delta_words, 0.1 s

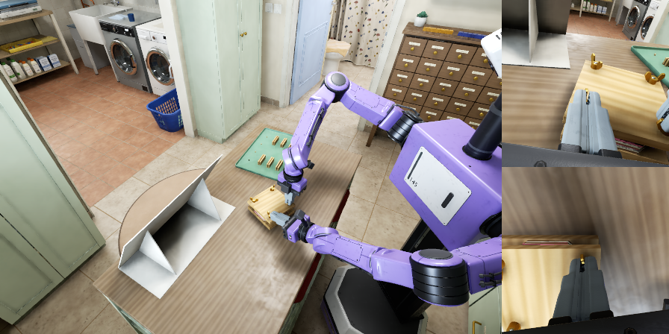R 143 791 684, 0 100 -1, 76 -1 -65, 3. L 82 795 612, -71 26 66, 68 0 73, 2. Base. Camera 868, 0 67 74, 100 1 0

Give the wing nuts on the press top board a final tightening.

R left 1 away 1 cw 5 close 3 L right 1 near 1 tipaway 0 close 2 B500500500
